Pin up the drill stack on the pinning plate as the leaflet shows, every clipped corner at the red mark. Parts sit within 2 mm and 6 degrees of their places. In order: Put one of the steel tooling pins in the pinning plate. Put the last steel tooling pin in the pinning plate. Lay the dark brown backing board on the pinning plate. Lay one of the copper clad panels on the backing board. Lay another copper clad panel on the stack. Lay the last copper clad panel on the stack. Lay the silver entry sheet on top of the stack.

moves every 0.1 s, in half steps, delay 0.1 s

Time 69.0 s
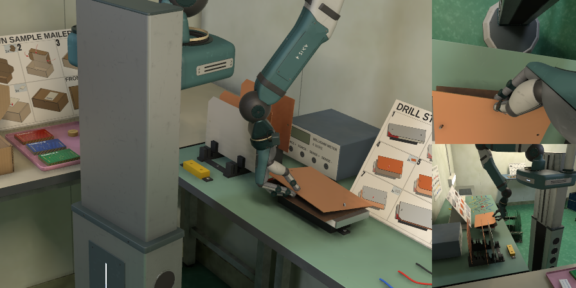C522 R552694649582557502443582505000t513536625i521550625m505552625e565562656

R497500494500502500500
R497500494500504500500
R497500494
R497500494
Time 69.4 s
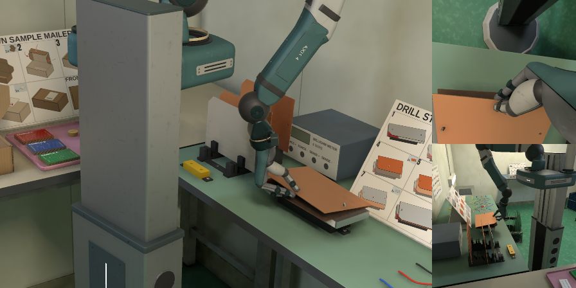C522 R551694648582557500443582506000t513536625i521550625m505552625e566562655

hold
hold
R499498499
hold
hold
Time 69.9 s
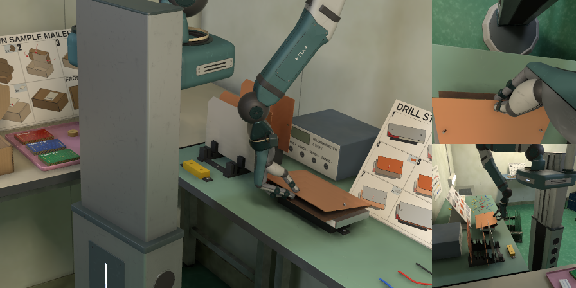C522 R551694647582557500443582506000t513536625i521550625m505553625e566562654

R500498500500502506500
R501498499500502511500
R503496500498500516500
R504496499498500518500t502504499i500501500m500499500
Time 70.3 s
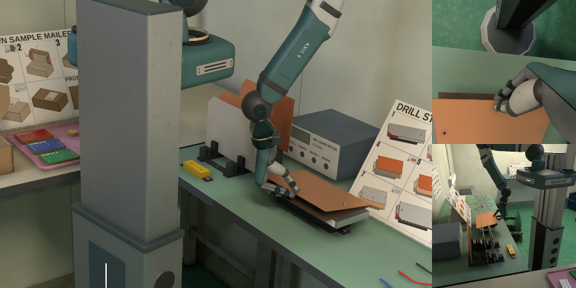C522 R551694647579561499439579506000t513536625i521550625m505553625e565560654

R501496499498500516500t501501500
R497496497t500499500m500501500
R496496496498502504500t500497500i500503501m500503500
R496496496498502504500t500496500i500508502m500505500
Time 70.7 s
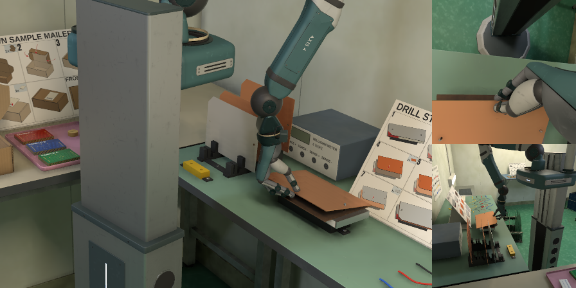C522 R551694647573568498432573505002t512534625i521549625m505554626e564555654

R494498494500502503500t502495499i500510500m500506500
R492502494500502503500t502499499i500513500m500505499
R489508494t502501499i500510500
R487508493500504500500t501502500i500503499
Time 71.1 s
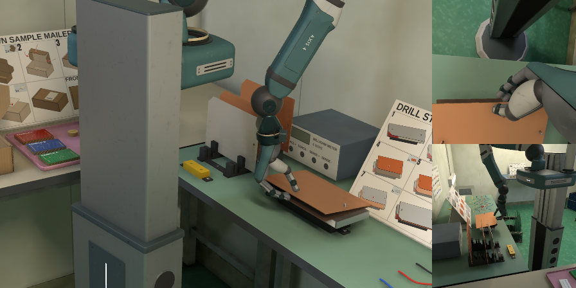C522 R549694646572570497431572506015t514531624i521560626m505561625e564554653

R483504488t501502500
R482496487500504500500
R486484491500504500500m500499500
R494476497
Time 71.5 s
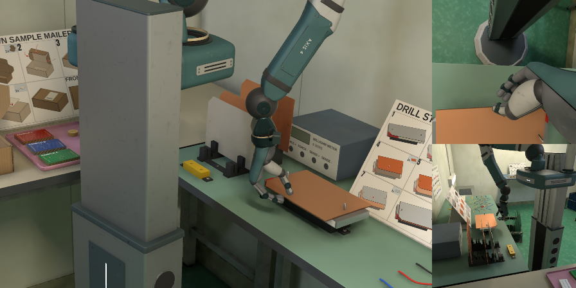C522 R546694643572570495431572508013t515533624i521561625m505561625e565556650

R499482499
hold
hold
hold
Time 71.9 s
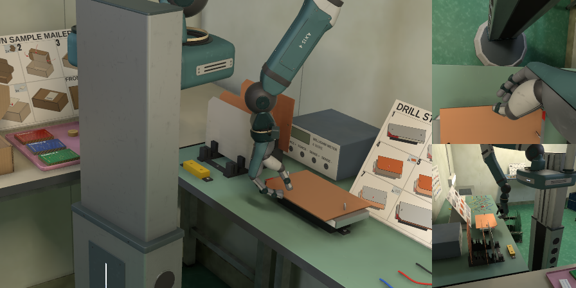C522 R546691643572569495431572509012t515533624i521561625m505560625e564553649

R498488507500498503500t500498500i500502500m500502500
R498474521501496507500
R497462547500492517500
R495458573497486525500
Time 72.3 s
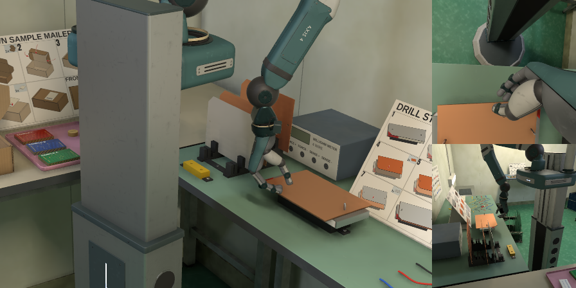C522 R545687646569572496428569507016t515531624i521562625m505562625e563549652

R494458592494482528500
R492460599489482529500
R489460599484484529500
R486458596482484528500
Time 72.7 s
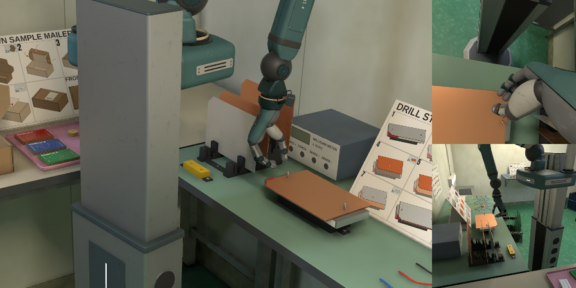C522 R542678668551586498414550492016t515531624i521563625m505562625e547530678

R486456596480482525500
R484458596477482522500
R482458597474482519500
R482460597473484518500
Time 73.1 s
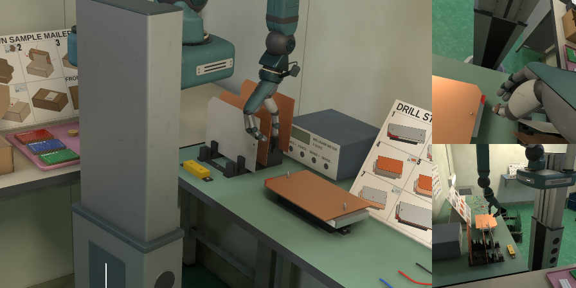C522 R538670686538592490410535476016t515531624i521563625m505562625e534525690

R481462599471484516500
R482464600471484513500
R481468601470484512500
R481472604471484511500
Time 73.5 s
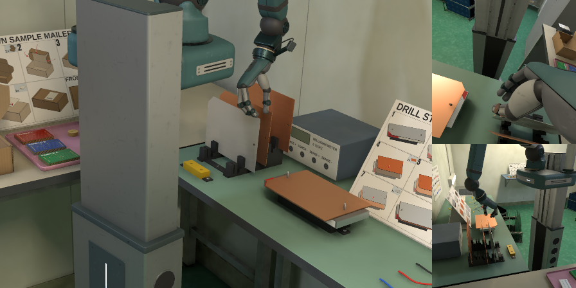C522 R533661707531592475411519459016t515531624i521563625m505562625e522528703

R479476606473484509500
R479480606473484509500
R479492603474484508500
R479506594476486506500
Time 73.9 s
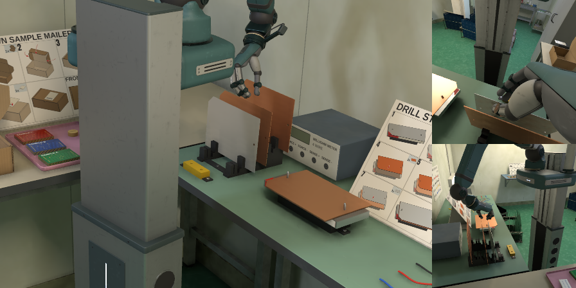C522 R528656729529587460416503447016t515531624i521563625m505562625e514540715

R486520563484492504500
R494528531493496501500
R498520507
R500508500
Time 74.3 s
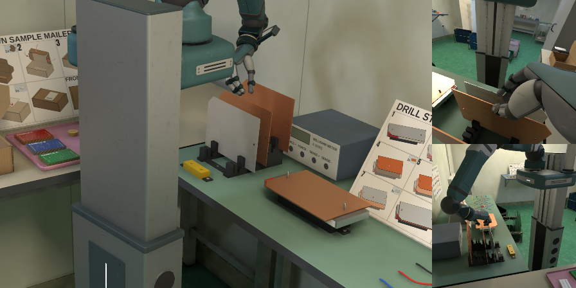C522 R525660740529583452418495442016t515531624i521563625m505562625e510557723

hold
hold
R499516499
R499532499
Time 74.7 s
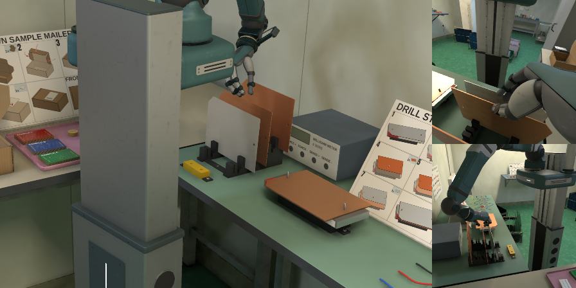C522 R525662740529583453419496442016t515531624i521563625m505562625e510559723

R497538500
R497534500
R499520499
hold
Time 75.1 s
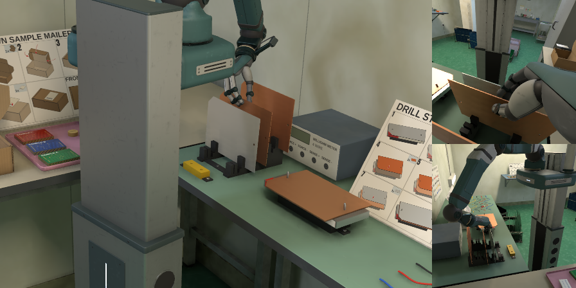C522 R525668740529583452419495442016t515531624i521563625m505562625e510565724

R500500500
Rt500505500i500497500m500496500
hold
Rt500505500i500496500m500496500
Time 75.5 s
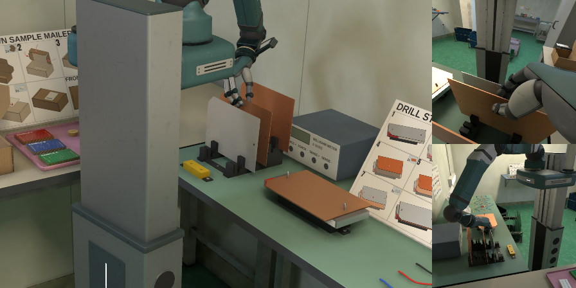C522 R525668740529583453419496442011t515534624i521561625m505559625e510565724

Rt500504500i500496500m500496500
Rt500504500i500496500m500496500
Rt500504500i500496500m500496500
Rt500504500i500496500m500496500
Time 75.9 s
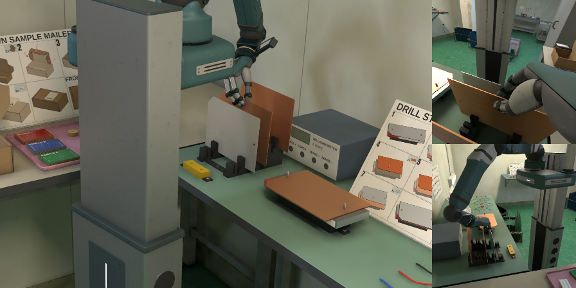C522 R525668740529583453419496442003t515538624i521557625m505556625e510565724

Rt500504500i500496500m499500500
Rt500501500i500495500
Rt501511496i500494497m500496498
Rt503522490i499487493m501491496
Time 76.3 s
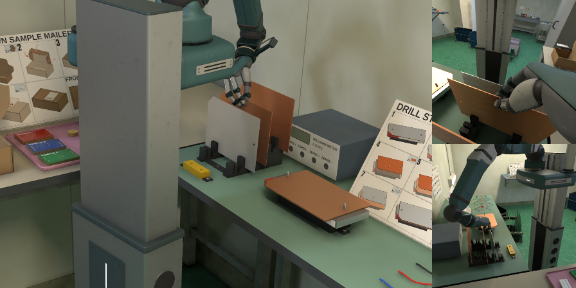C522 R525668740529583453419496442000t515540625i521554626m504555625e510565724

Rt504530485i498481490m501489495
hold
R500496500
R500484500
R501464501
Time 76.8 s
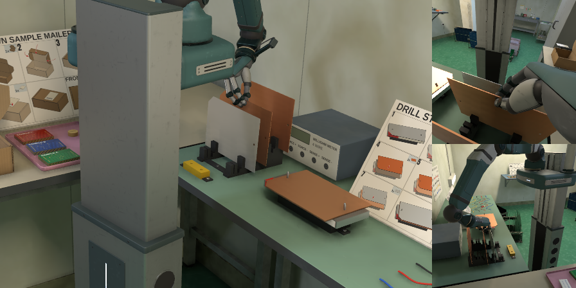C522 R525668740529583453419496442000t515543624i522553625m504554625e510565724

R503438500
R506420494503500500500
R516416471513502502500
R528426443523504501500
